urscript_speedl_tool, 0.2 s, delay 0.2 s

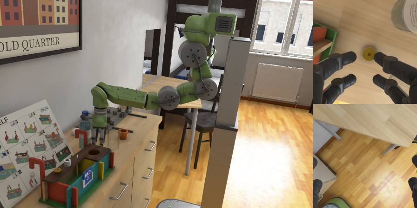R 352 461 2100, -25 90 36, 88 5 48, 126, tips 18 -74 147, 18 74 147, -18 74 147, -18 -74 147. L -226 615 1184, -3 100 0, -4 0 100, 23, tips 18 19 147, 18 -20 147, -18 -20 146, -18 20 147. Base. Camera 686, 3 32 95, 100 -9 0

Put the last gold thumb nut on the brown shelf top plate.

speedl(in_tool([0.000, 0.000, 0.000, 0.00, 0.00, 0.00]), a=5) # right
rq_move(0) # right
set_thumb([0.000, 0.000, 0.000]) # right
set_index([0.000, 0.000, 0.000]) # right
set_middle([0.000, 0.000, 0.000]) # right
set_ring([0.000, 0.000, 0.000]) # right
speedl(in_tool([-0.001, 0.004, 0.010, 0.02, -0.01, -0.01]), a=5) # left
rq_move(207) # left
set_thumb([0.000, 0.000, 0.000]) # left
set_index([0.000, 0.000, 0.000]) # left
set_middle([0.000, 0.000, 0.000]) # left
set_ring([0.000, 0.000, 0.000]) # left
set_base([0.000, 0.000, 0.00])
